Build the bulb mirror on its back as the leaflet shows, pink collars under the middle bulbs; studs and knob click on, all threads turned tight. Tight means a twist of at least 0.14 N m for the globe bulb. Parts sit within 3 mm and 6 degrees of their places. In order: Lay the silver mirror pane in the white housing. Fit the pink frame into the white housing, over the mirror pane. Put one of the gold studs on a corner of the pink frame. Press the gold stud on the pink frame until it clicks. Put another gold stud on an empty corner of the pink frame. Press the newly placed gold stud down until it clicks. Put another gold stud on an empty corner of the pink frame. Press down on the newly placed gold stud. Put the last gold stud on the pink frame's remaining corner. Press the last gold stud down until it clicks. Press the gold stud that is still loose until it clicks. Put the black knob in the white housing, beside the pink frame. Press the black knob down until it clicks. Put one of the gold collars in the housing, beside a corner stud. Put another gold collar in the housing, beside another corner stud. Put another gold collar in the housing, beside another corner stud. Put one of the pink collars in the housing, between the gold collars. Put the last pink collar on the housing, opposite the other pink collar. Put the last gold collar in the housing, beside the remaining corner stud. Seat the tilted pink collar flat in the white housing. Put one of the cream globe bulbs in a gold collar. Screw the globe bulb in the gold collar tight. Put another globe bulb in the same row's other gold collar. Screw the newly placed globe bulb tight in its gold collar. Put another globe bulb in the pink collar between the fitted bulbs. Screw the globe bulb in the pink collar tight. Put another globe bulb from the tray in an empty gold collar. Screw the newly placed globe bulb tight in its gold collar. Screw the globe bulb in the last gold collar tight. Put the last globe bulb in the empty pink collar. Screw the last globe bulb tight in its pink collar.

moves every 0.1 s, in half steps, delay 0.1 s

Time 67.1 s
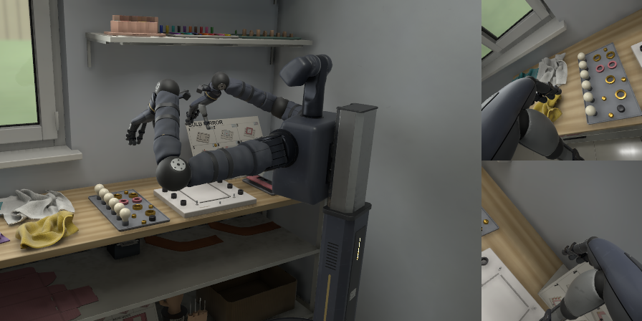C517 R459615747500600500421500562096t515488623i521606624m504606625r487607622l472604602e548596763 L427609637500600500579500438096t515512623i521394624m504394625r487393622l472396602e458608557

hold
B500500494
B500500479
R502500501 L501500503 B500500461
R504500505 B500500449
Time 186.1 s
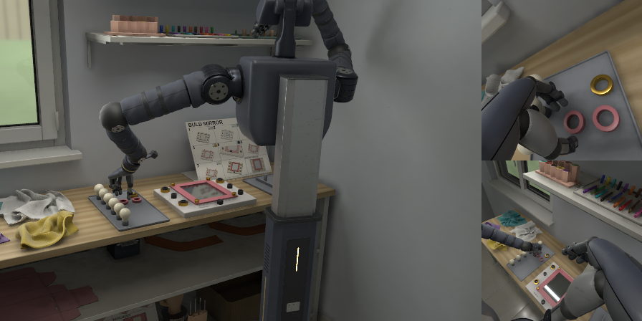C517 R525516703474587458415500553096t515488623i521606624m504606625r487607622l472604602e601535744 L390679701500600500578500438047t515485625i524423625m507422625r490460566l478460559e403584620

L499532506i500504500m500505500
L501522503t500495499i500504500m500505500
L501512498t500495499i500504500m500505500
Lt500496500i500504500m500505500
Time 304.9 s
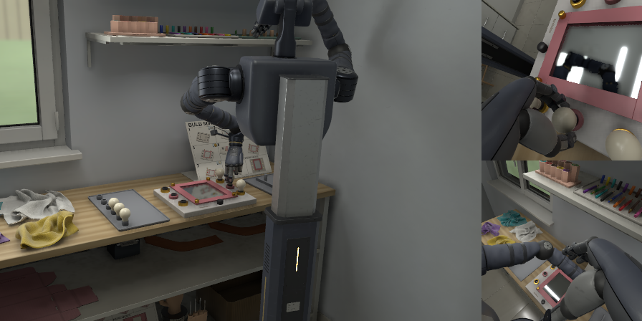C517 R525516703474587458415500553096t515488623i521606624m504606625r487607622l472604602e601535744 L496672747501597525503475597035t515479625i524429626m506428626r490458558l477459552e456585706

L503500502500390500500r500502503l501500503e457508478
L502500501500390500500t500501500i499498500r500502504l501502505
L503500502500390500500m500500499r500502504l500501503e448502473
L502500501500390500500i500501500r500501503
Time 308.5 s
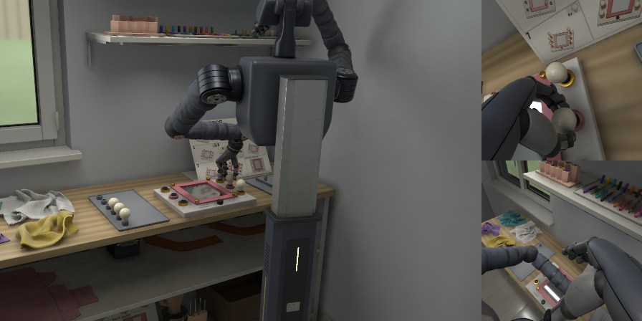C517 R525516703474587458415500553096t515488623i521606624m504606625r487607622l472604602e601535744 L496672747517597483569476432031t515477624i523431625m506431624r490459557l479459552e443604688

L502500504500612500500t501477494i499510498m500507498r500499499
L503500502499610497500t501479494m500506498r500499499e464458501
L503500502499610497500t501481495i499508498
L503500502501602498500t501484496i499507498m500505498r500499499e484456514
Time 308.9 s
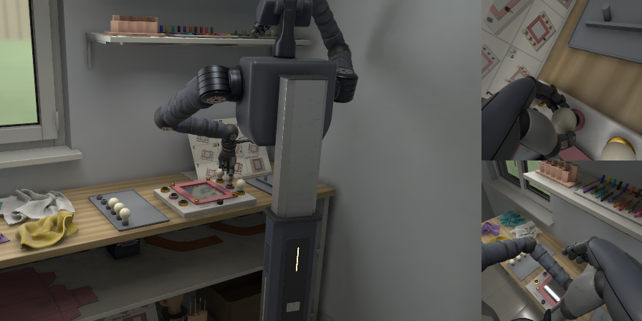C517 R525516703474587458415500553096t515488623i521606624m504606625r487607622l472604602e601535744 L496672747498597475495475403031t515477624i524431625m506431624r490458556l478458551e434595688

L502500501501592498500t500485497m500504499e495454523
L502500501501588498500t500486497i499506499m500503499
L502500501501586498500
L502500501500586500500
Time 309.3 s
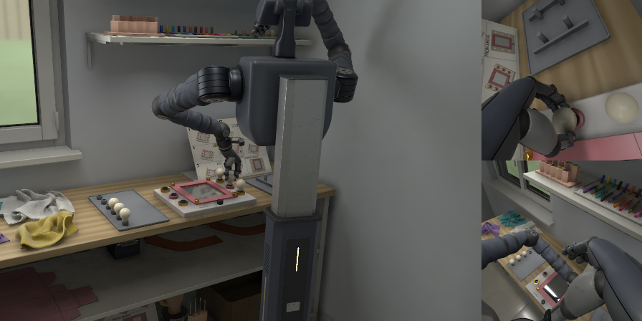C517 R525516703474587458415500553096t515488623i521606624m504606625r487607622l472604602e601535744 L496672747484597481438475426031t515477624i524431625m506430624r490457556l478458551e432586692

L503500499500588500500t499486497
L503500499498590499500
L503500499498596499500
L501500498501604498500e543504526
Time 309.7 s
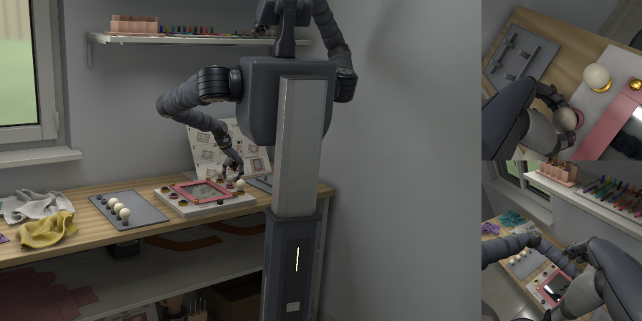C517 R525516703474587458415500553096t515488623i521606624m504606625r487607622l472604602e601535744 L496672747475597497404475487031t515476624i524430625m506430624r490457556l478458551e436587695

L501500498501608498500
L501500498498610499500t498488497
L499500497497612501500
L499500497499612502500t494488497i500509498m501505499e553492528
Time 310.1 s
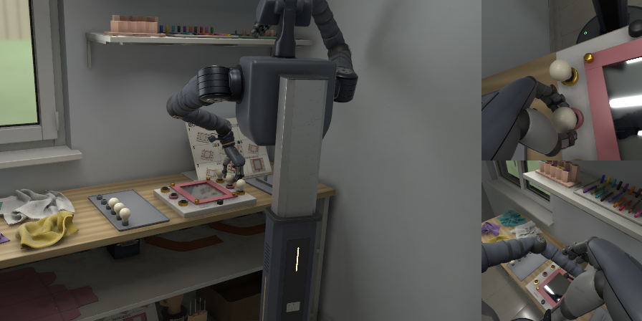C517 R525516703474587458415500553096t515488623i521606624m504606625r487607622l472604602e601535744 L496672747481597516424476560031t518476624i523430626m506430624r490457556l478458551e446588700

L501500498500612500500t492485496i500511498m501508498
L502498501500612500500
L504496500498596499500t495492498i499504499m500505499e533484518
L507496500499560502500t499500500i499498500m499500500
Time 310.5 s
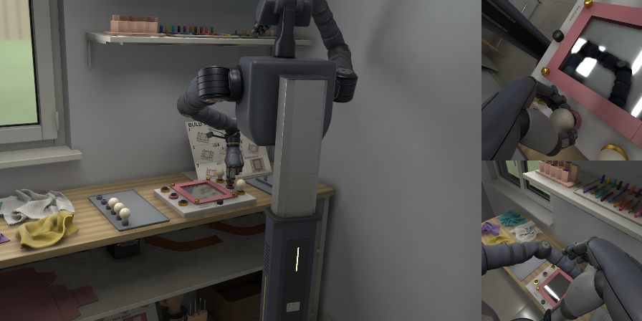C517 R524516703474587458415500553096t515488623i521606624m504606625r487607622l472604602e601535744 L495673747499597525494475597028t519475624i525434625m506430625r490457556l478458551e455586705

L513496498500508500500t499503500i500495500m499498500
L514496497500444500500t498504500i500494500m500497499
L508498498500400500500t499504500i500495500m500496500
L504500500500386500500m500498500e464510482
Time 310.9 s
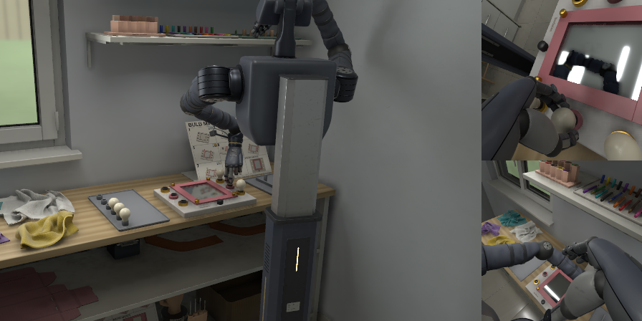C517 R525516703474587458415500553096t515488623i521606624m504606625r487607622l472604602e601535744 L496672747500597524500476597034t520478624i524429625m506427625r490457556l478458551e456586706

L502500501500402500500t496500500i500499500m500504501r500503510l501503509
L502500501500440500500t496500500m501504500
L502500501500474500500m501504500
L502498501500494500500t499496500i499502500
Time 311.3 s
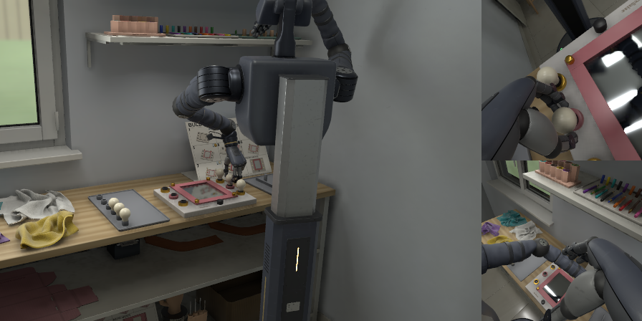C517 R524516703474587458415500553096t515488623i521606624m504606625r487607622l472604602e601535744 L496673747484597519439476575037t516479624i524427625m506428625r490460563l479461558e449588702

L500500500500504500500t501482497i499508499m499507498r500499499l500499498
L498500499501508498500t502470491i498515497m499513495r500500497l501500497
L499500497501528498500t503467488i498516496m499516494l501500497
L498500496500570500500t503466487i498517495m500517493r500500497l501500497
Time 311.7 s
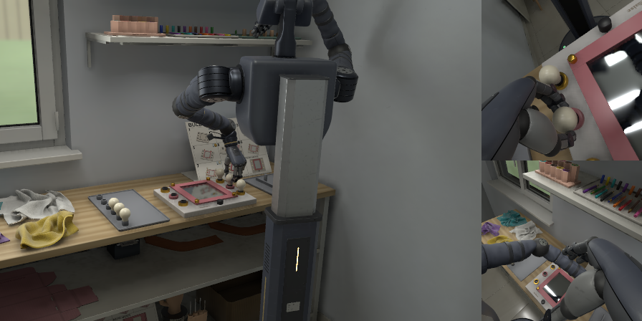C517 R525516703474587458415500553096t515488623i521606624m504606625r487607622l472604602e601535744 L496672747485597519438476575031t516476624i523429625m506431625r490460564l479461558e449588702

L496500495499604502500i499518495m500516494r500500497e540486522
L495500497499616502500t498467487r500500497l500500498
L492500498499596502500t494469488m500513495r500500497l500500498
L489498498499550502500t486472490i499517495m501509496l500499498
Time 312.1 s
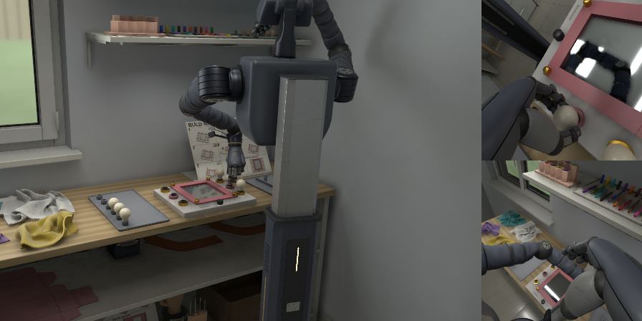C517 R525516703473587458415500553096t515488623i521606624m504606625r487607622l472604602e601535744 L497673747500597525497475597027t527474623i523429625m505435624r490460560l479461555e456586706

Lt481477492i499516496r500499498l500499498
Lt479479493i499514496m502508496
L498498499499504502500t480481494i499511498r499499498l500499499
Lt484483494i499507498m502510496l500499499
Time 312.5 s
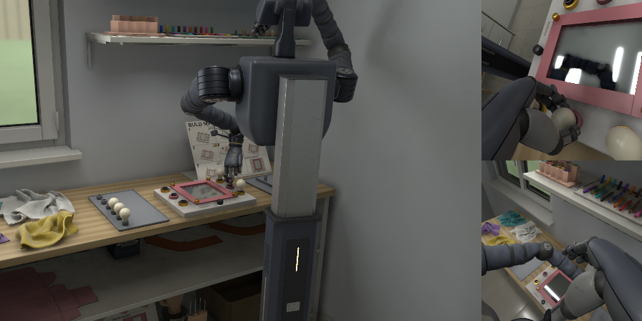C517 R524516703474587458415500553096t515488623i521606624m504606625r487607622l472604602e601535744 L495673747505597524517476595026t524473623i524432625m504431625r491459558l479460552e457585706

L509498496500500500500t493491497i500502499m501507498
L511498497500492500500t502499500i500498500m499502500r501500501l500501501
L508488495501488498500t503501500i500496501m499500500l500501501
L502470492501490498500t502502500i500496501m499498500e480480502
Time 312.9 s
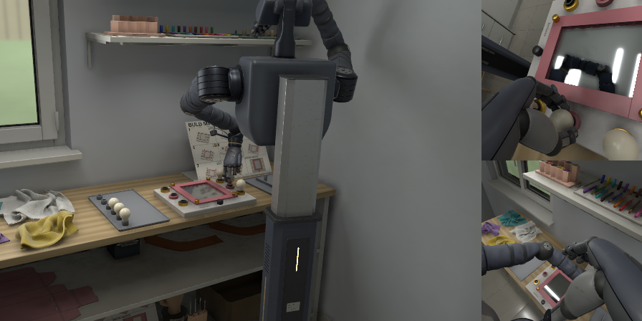C517 R524516703474587458415500553096t515488623i521606624m504606625r487607622l472604602e601535744 L495673747503597524515476596028t521474624i524433624m505429626r490459557l478459552e457585706

L480464483498488499500t501503499i500496500m499497499e462474498
L447474465496476500500t498509500i500492500m500493499r500501502l501500502e431480479
L424488448496466500500t495508501i500493500m501495500r499501502l501502503
L412496444494464499500t494506501r499499504l501501505
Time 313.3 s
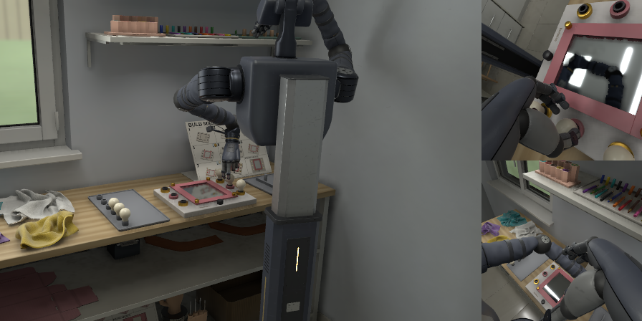C517 R525516703473587458415500553096t515488623i521606624m504606625r487607622l472604602e601535744 L490667743501597523503477597037t523478623i524427625m504425625r491459558l478460553e447581704

L412500441494462499500t495503500m501499500r499500504
L415500443494462499500t497501500m501500500r500501503e419490441
L415500443494462499500t498501500r500501503l500500502
L415500443494462499500
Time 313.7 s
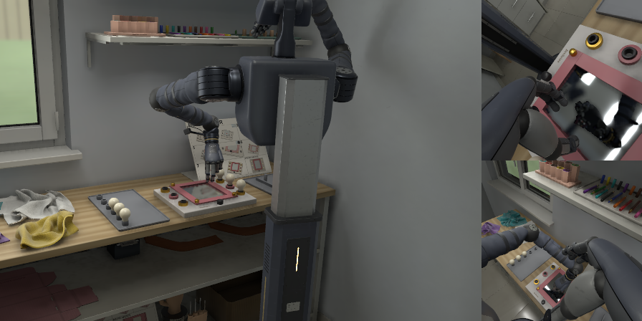C517 R524516703474587458415500553096t515488623i521606624m504606625r487607622l472604602e601535744 L470666730496598519475481595047t517484624i524422625m506422625r490460563l479461558e427580691

L413500442494462499500t499500500r500500502
L413500442495462497500e441488424
L413500442495462497500e447482423
L412500444495462497500
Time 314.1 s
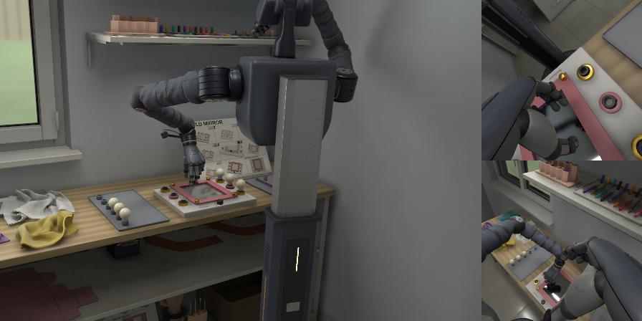C517 R525516703474587458415500553096t515488623i521606624m504606625r487607622l472604602e601535744 L451666717493599513448485584048t515485624i524422625m506422625r490460565l479461559e412577675

L414500445495462497500
L414500445496462495500
L413500442496464495500
L412500441496464495500e478480433
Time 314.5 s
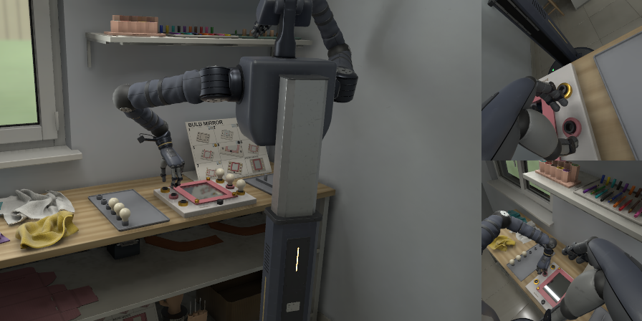C517 R525516703474587458415500553096t515488623i521606624m504606625r487607622l472604602e601535744 L432666705493599507426490566048t515485624i524422625m506422625r490460566l479461559e403575657

L412500441496462495500e483482436
L412500444498462496500e487486441
L413500442498462496500e492490441
L412500444498462496500e494492452
